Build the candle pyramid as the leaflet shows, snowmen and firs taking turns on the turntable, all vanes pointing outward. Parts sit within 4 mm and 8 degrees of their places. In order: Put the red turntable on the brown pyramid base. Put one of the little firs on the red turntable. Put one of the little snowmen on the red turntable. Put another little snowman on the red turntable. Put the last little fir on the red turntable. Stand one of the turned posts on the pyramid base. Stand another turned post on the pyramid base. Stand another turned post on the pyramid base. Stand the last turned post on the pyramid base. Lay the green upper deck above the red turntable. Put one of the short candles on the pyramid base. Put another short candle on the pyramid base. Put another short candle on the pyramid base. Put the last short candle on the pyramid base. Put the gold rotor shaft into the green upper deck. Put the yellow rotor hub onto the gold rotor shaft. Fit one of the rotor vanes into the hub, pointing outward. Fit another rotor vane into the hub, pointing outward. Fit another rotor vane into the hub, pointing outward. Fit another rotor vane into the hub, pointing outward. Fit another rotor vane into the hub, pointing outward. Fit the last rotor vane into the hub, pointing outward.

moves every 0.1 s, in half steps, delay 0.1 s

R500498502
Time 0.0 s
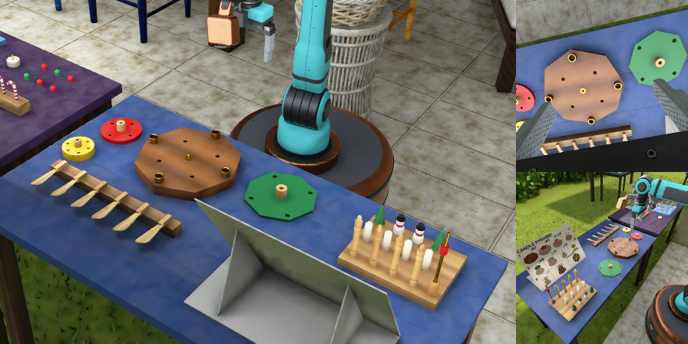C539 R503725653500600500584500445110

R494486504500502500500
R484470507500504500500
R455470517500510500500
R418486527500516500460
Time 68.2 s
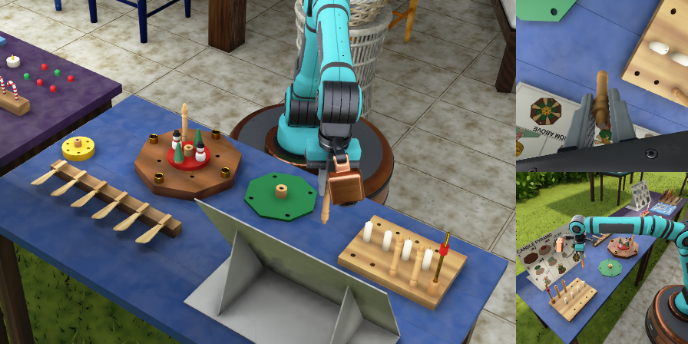C539 R546762570500600499600500505016

R357498584
R357498584
R357498584
R357498584
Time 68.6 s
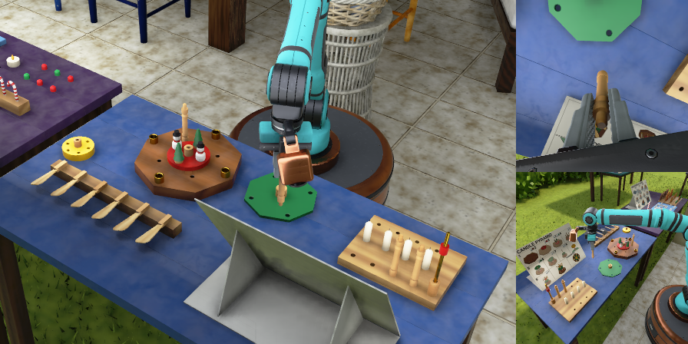C539 R522762584501600499600500505016

R357498584
R359496584
R359496586
R361494588
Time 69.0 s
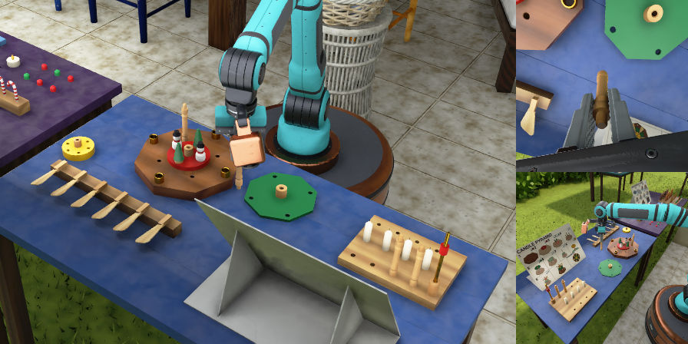C539 R497762598501600499600500505016

R361494592
R364492595
R366496597
R372504601
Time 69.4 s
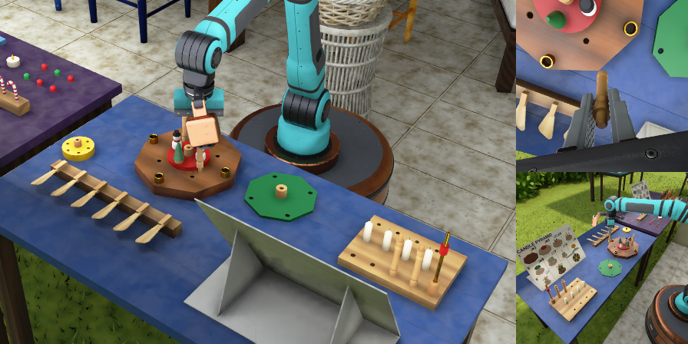C539 R474762613501600499600499505016

R380514605
R398536606
R420552600
R450558575
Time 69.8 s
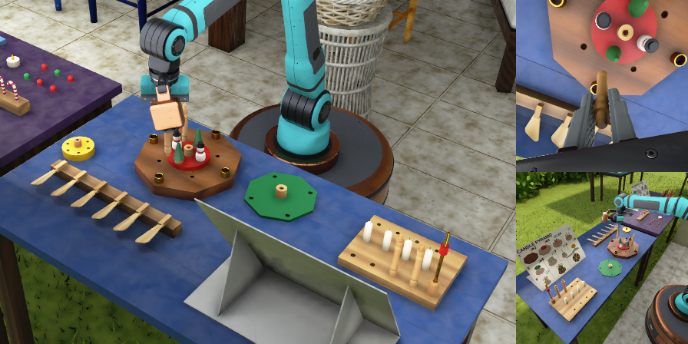C539 R454765630501600499600499505016

R475552549
R491534522
R498516508
hold
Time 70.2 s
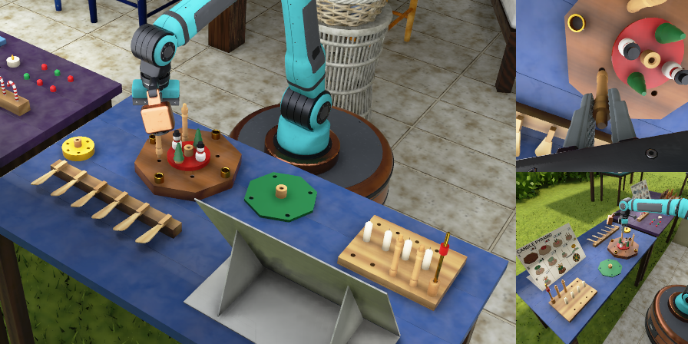C539 R449774638500600499600500505016

R502498502
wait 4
R504498500
hold
hold
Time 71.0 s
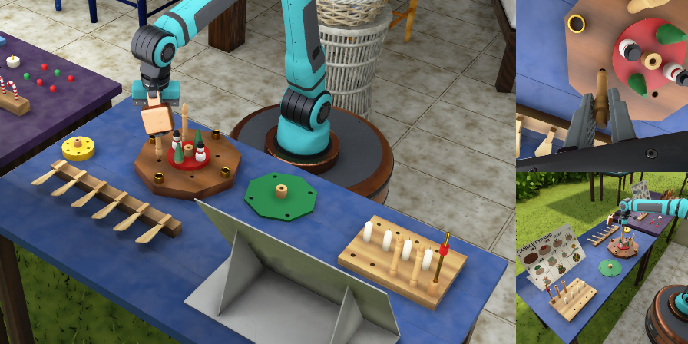C539 R449774638500600500600500505016

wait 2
R502504500
R502512500
R502520500500502502500
R500522502
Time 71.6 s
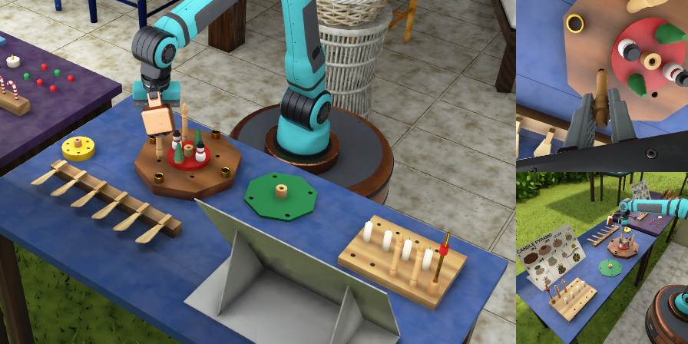C539 R449776638500600500600500505016

R502520502
R502518502500500500500
hold
R502504500
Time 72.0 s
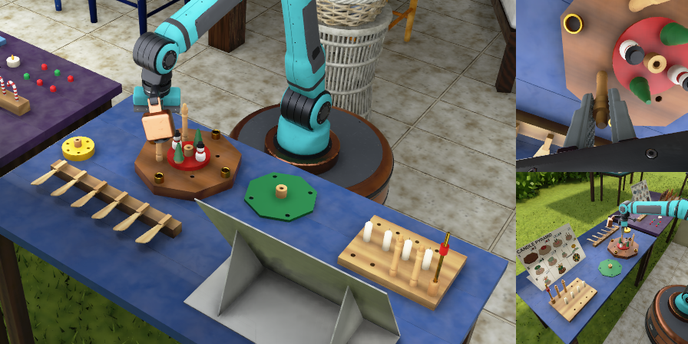C539 R449779638499600500600501505016

hold
hold
R500500500500500500511
hold
hold
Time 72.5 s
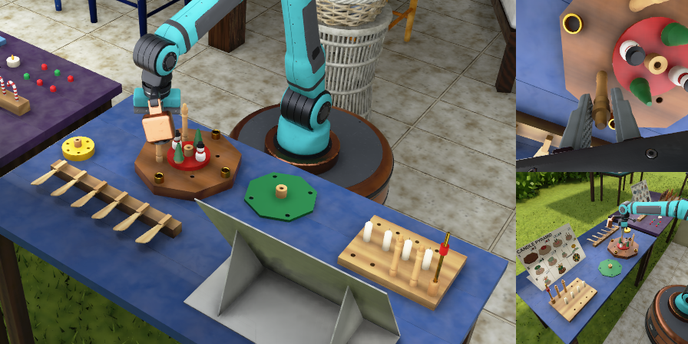C539 R449780638499600500600501505027

R502498502
R502482500
R502456498
R511428481
